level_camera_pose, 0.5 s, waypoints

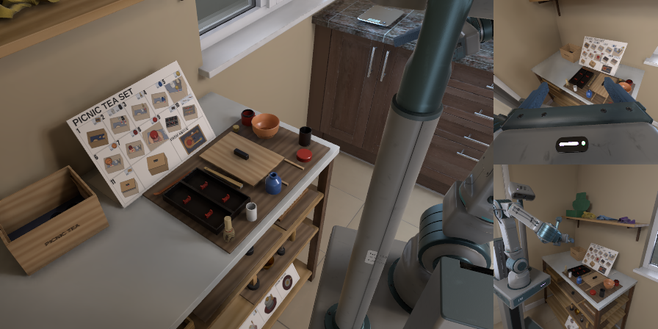R 329 400 769, -93 37 -1, 0 3 100, 110. Base. Camera 892, -2 68 73, 100 3 0
R582600442407537499500503600110 B500500500

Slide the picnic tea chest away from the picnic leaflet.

B554508682
